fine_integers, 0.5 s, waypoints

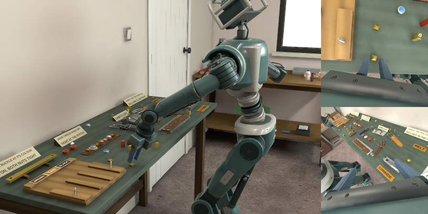R 246 -370 258, 44 65 -62, 83 -56 -1, 110. L 302 569 36, 40 -6 -92, -14 -99 0, 27. Base. Camera -356 1813 632, 39 -88 -27, -92 -40 0
24593,-36953,25780,-22160,-11603,-10667,11000,30235,56934,3620,30379,-2189,6394,2695,0,0,0

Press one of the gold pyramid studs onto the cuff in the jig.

24598,-36947,25786,-22158,-11603,-10668,11000,30961,56740,1665,30362,-2268,6382,2695,1,1,0
